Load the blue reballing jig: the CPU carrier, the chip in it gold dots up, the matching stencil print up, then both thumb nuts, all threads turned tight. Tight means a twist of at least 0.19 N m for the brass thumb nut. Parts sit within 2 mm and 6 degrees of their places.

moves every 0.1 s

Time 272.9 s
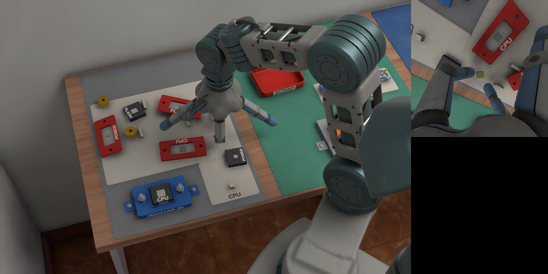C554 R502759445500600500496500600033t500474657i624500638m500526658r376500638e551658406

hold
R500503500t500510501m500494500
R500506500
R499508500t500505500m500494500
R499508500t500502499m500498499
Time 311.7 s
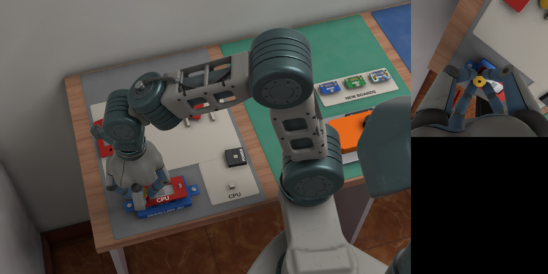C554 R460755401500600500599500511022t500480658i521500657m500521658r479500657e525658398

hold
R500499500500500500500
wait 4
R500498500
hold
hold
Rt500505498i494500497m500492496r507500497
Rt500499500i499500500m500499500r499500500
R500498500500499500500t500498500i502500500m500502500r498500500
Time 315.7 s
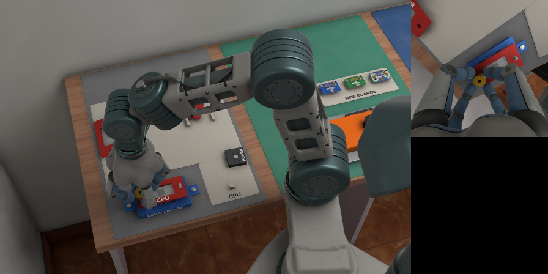C554 R461755401500600500547500412031t500475658i525500658m500525657r476500658e526658398

R500500500500447500500
R500499500500446500500
R500499500500449500500
R500500500500468500500
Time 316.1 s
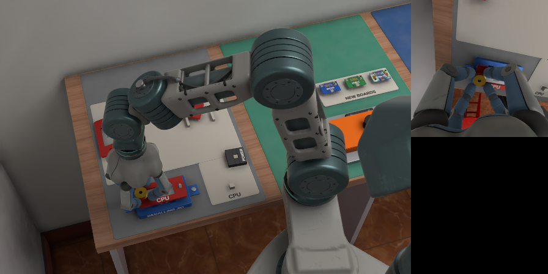C554 R460755401500600500597500475031t500475658i525500658m500525657r476500658e525658398

hold
hold
R500500500500500500500
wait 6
Rt500506500i495500500m500495500r505500500
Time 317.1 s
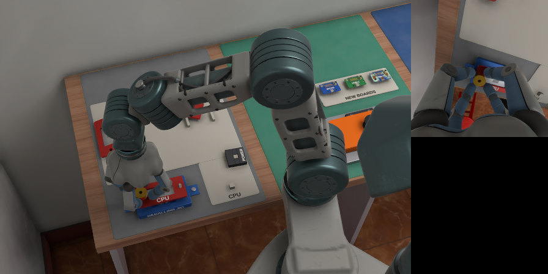C554 R460755401500600500598500480031t500475658i525500658m500525657r476500658e525658398

R500501500500501500500
R500501500500504500500t500506499i495500500m500495500r505500500
R500500500500510500500t500502499i498500499m500499499r502500499
R500500500500527500500t500508496i490500495m500490495r511500495
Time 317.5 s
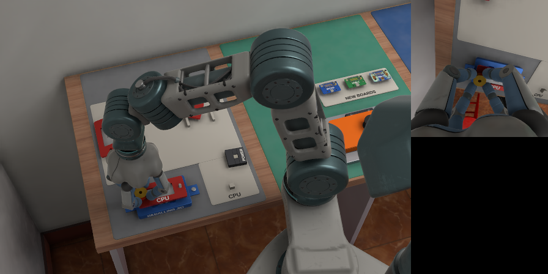C554 R460755401500600500596500473025t500479658i522500658m500522658r478500658e525658398

R500501500500544500500t500514493i481500490m500481490r520500490
R500500500500552500500t500517491i476500487m500476487r525500486e501504501
R500500500500553500500
R501500500500553500500r523500487
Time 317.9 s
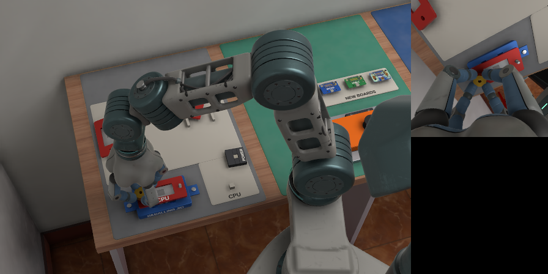C554 R460755401500600500548500412021t500481657i520500657m500521657r480500657e526659398

R500500500500553500500
R500499500500553500500
R500499500500554500500
R500500500500554500500
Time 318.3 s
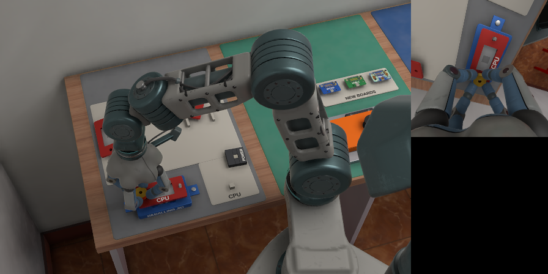C554 R460755401500600500481500402021t500481657i520500657m500521657r480500657e526659398

R500500500500553500500
R500499500500553500500
R500499500500553500500
R500499500500553500500
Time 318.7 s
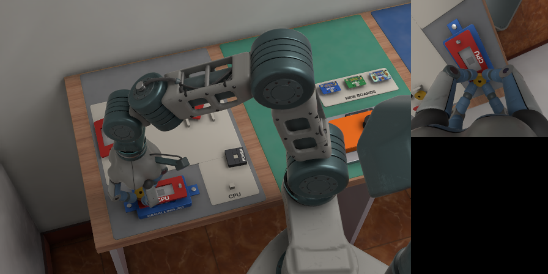C554 R461755401500600501412500452021t500481657i520500657m500521657r480500657e525658398

R500500500500554500500
R500500500499554500500
R499499500499553500500
R499499500500553500500e500502500
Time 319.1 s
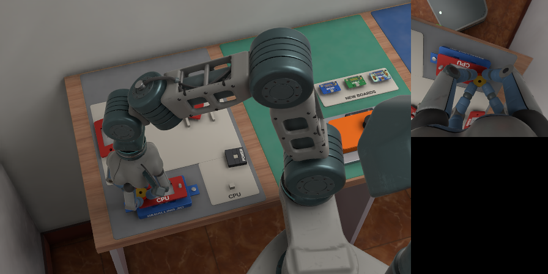C554 R461755401500600500404500529021t500481657i520500657m500521657r480500657e525658398

R499499500500553500500
R500499500500553501500
R500500501500554500500
R499499501500554500500
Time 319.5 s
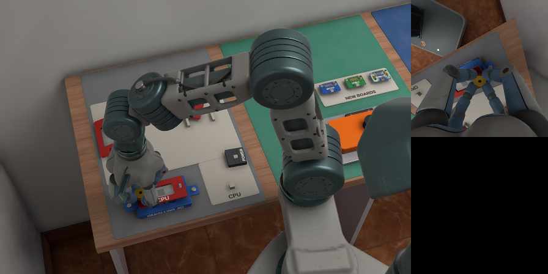C554 R461755401500600500453500588021t500481657i520500657m500521657r480500657e525658398

R499499501500553500500
R500499501500553501500
R500499501500554501500e502502501
R500499501500554500500
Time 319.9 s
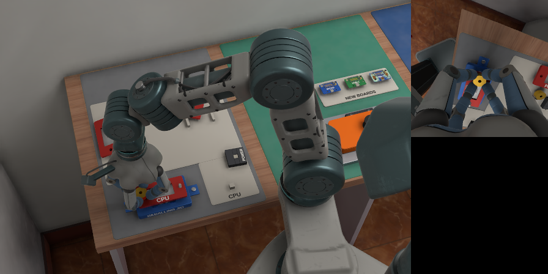C554 R460755401500600500519500598021t500481657i520500657m500521657r480500657e525658398

R500499501500554500500
R500500501500554500500
R500499501500554500500
R500499501500553500500
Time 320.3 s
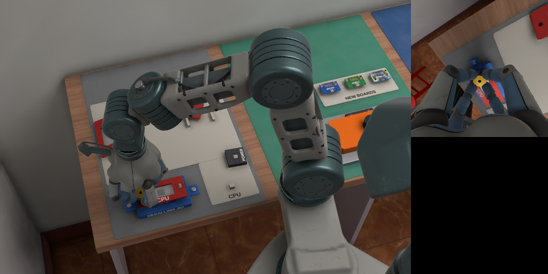C554 R460755401500600500588500547021t500481657i520500657m500521657r480500657e525658398

R500499501500550500500
R500499501501532500500
R500499501501512500500
Rt500515493r524500486
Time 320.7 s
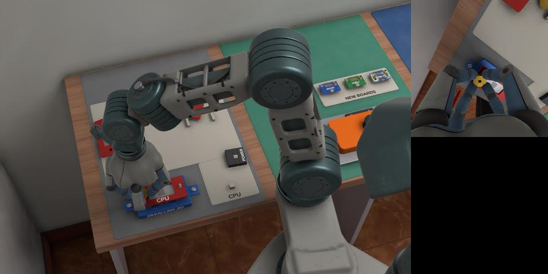C554 R460755401500600500599500512021t500481657i520500657m500521657r480500657e525658398

R500500500500500500500
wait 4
R500500500500500500500t500511495i484500492m500484492r517500491
Rt500503499i495500498m500495498r505500498
R500500501500500500500t500499500i501500500m500501500r499500500
R500500500500496500500t500497500i503500500m500503500r497500500
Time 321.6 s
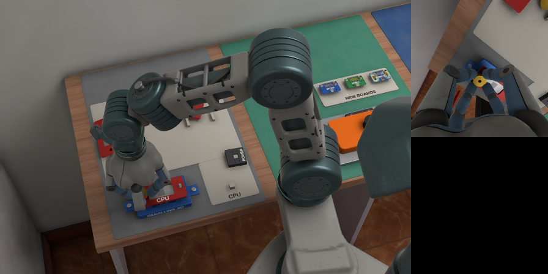C554 R460755401500600500599500513023t500480658i521500657m500522657r479500658e525658398

R500500500500479500500
R500499500500461500500t500498500
R501499500500452500500t500498500m500499500r499500500
R501499500500450500500i501500500m500500501r499500500
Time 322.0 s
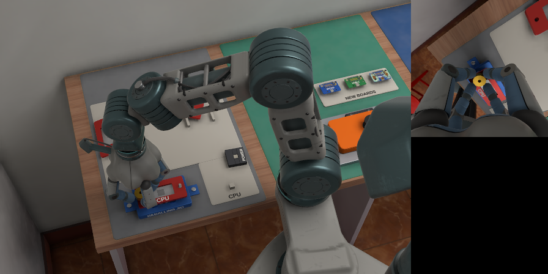C554 R460755401500600500582500557029t500476658i524500657m500524657r476500658e525658398

R500500500500450500500m500501500
R500500500500453500500m500501500r499500500
R500500500500470500500
hold
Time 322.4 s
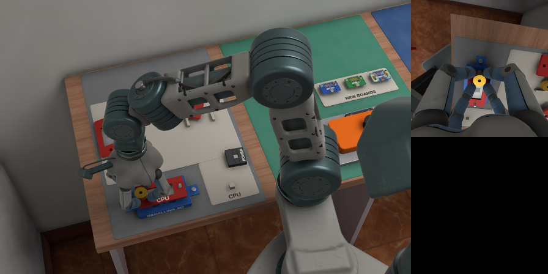C554 R461755401500600500536500593030t500476657i524500657m500524657r476500658e525658398

hold
hold
Rt500505500i496500500m500495500r505500500
R500500500500502500500
R500500500500504500500t500505500i495500500r505500500
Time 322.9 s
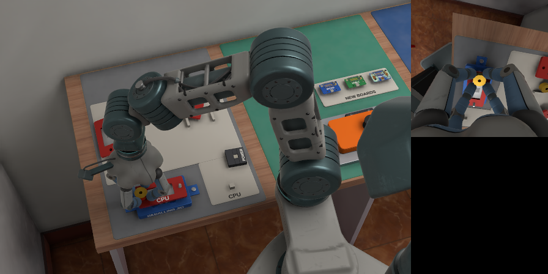C554 R460755401500600500533500594025t500478658i522500657m500522658r478500658e525658398

R500500500500508500500t500502499i499500499m500499499r502500499
R500500501500517500500t500509496i488500494m500487494r513500494
R500500501500525500500t500516491i476500487m500476486r524500486
R500500501500528500500t500521488i470500482m500469481r531500481
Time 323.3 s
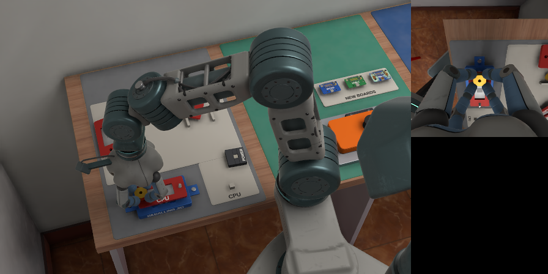C554 R460755401500600500554500584022t500480657i521500657m500521657r480500657e525657398

R500500501500529500500
R500499500500529500500m500471482
R500499500500529500500
R501500501500529500500t500519490
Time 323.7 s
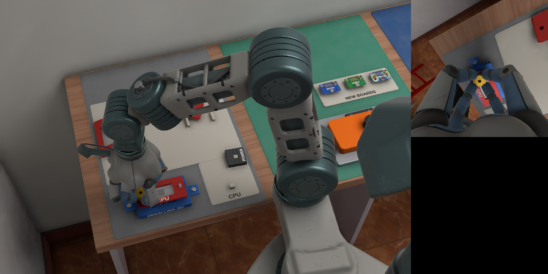C554 R460755401500600500583500555020t500481657i520500657m500520657r480500657e525657397

R501500501500529500500
R500500500500498500500
hold
hold
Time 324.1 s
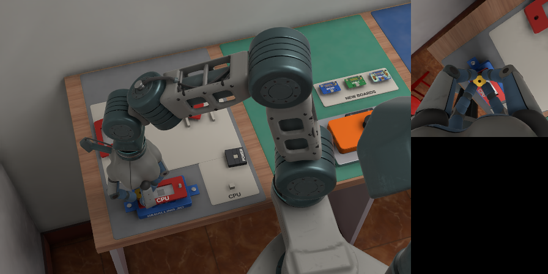C554 R460755401500600500588500548020t500481657i520500657m500520657r480500657e525657397

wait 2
Rt500516492i476500486m500475486r526500485
Rt500507497i489500495m500489495r511500495
Rt500499500i501500500m500501500r499500500
Rt500497500i503500500m500503500r497500500
Rt500496500i504500500m500504500r496500500
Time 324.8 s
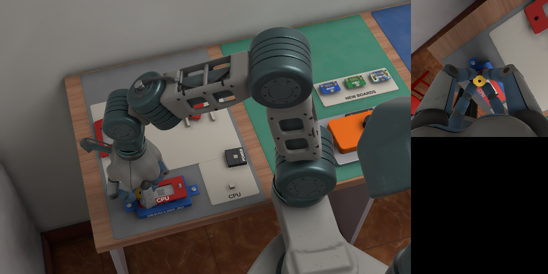C554 R460755401500600500588500548025t500478657i522500657m500522657r478500657e525657397

Rt500492500i508500500m500508500r492500500
Rm500506500
Ri504500500
hold
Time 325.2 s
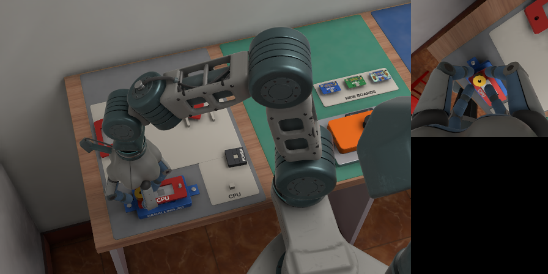C554 R460755401500600500588500548038t500471657i529500657m500528657r471500657e525657397

hold
R500499500
R500498500
R500496500
R500493500
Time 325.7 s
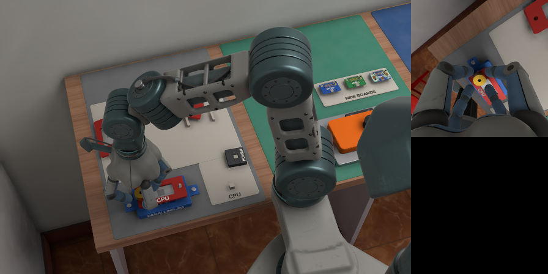C554 R460754401500600500588500548040t500471657i529500657m500529657r470500658e525657397

R500490500
R500490500
R500492500
R500496500
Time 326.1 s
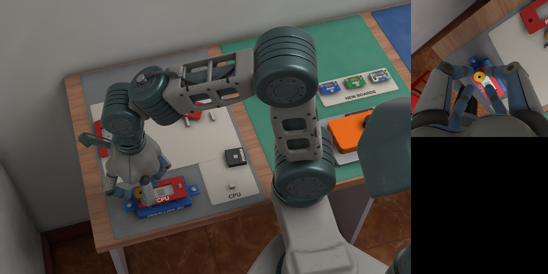C554 R460750401500600500588500548040t500471657i529500657m500529657r470500658e527656397

hold
hold
Rt500498501i503500501m500502501r498500501
Rt500486505i522500506m500515505r481500505
Rt500467506i555500503m500537506r450500503
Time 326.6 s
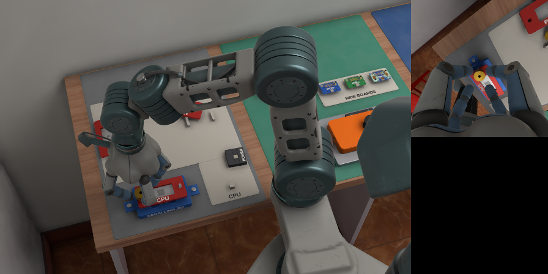C554 R460750401500600500588500548042t500469658i531500658m500530658r469500658e527656397

Rt500452502i579500487m500551502r425500490
Rt500455496i564500482m500549496r434500482
Rt500469494i538500483m500532494r458500482
Ri517500490r481500488
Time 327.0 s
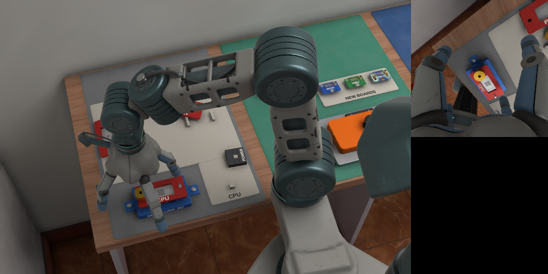C554 R460750401500600500588500548157t500412659i611500648m500588660r390500649e527656397

Ri511500492r488500491
Ri509500493r491500492
R500499500t500509500m500491500
R500496501t500512500m500489500
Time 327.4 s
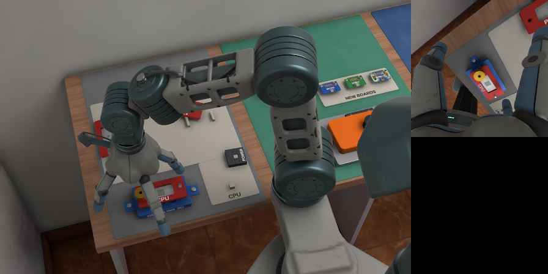C554 R461750401500600500588500548161t500409658i623500639m500591658r377500639e527656397

R499494503500496501500t500511499m500490499
R499493506501487504500t500510499m500490499
R499494509502478506500t500511500m500490500
R499495510503470507500t500512500m500489500
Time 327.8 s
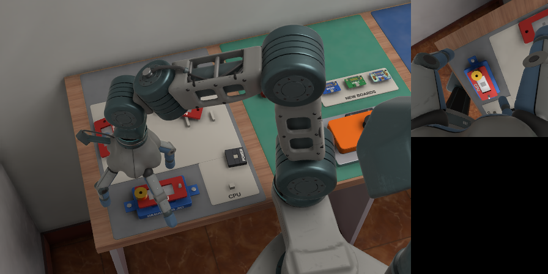C554 R460747403495600501578503563133t500425657i624500638m500577658r376500638e530656397

R499496510504465508500t500512500m500489500
R499497510505464508500t500512500m500489500
R499498512507464508500t500512500m500489500
R498499513509464508500t500512500m500489500
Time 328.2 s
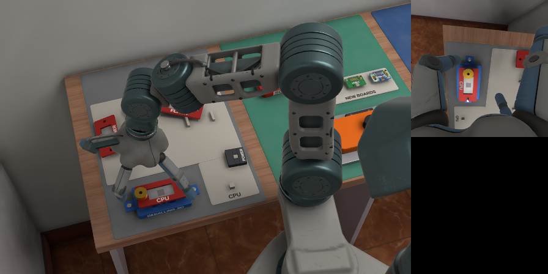C554 R459746407484599502541505591108t500439657i624500638m500565658r376500638e537655398

R498498513510465507500t500512500m500489500
R498498514511465506500t500512500m500488500
R497499515513465505500t500512500m500488500
R497500516514465504500t500512500m500488500
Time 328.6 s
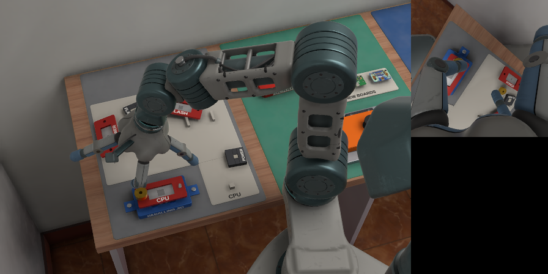C554 R458746414471596506484489598075t500456658i624500638m500550658r376500638e542655398

R497500516514465502500t500512500m500487500
R497501517514465499500t500512500m500487500
R497501517514465497500t500505500m500487500
R497501517514465496500t500505500m500488500
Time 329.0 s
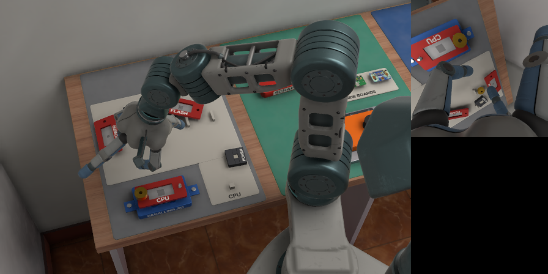C554 R456746420467594509443473577049t500469658i624500638m500537658r376500638e541655399

R496501517515465496500t500507498m500491497r500500501
R496502517515465496500t500503500m500497500
R496503517514465495500t500507497i499500501m500488495r502500502
R496503517513465494500t500499501i500500499m500500501r501500500
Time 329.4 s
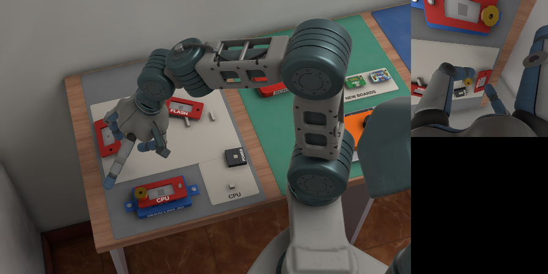C554 R455746428467594512411466531034t500474657i624500638m500527657r376500638e538656401

R496504517512465493500m500501501r500500499
R496504516511465491500i501500499
R496504515509465490500r499500500e484507510
R496505515508465489500r501500502e482509511
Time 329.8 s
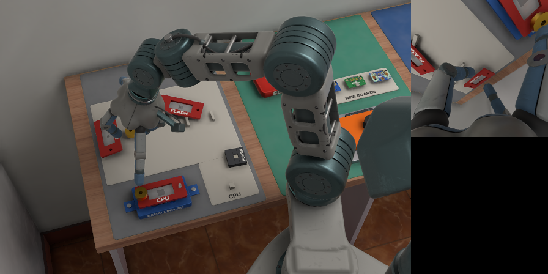C554 R453748436474596511407478471033t500474658i624500638m500526657r376500638e532658404

R497505515506465488500r500500501
R496505513504465488500
R496506512503464489500r499500499
R497507512502464490500
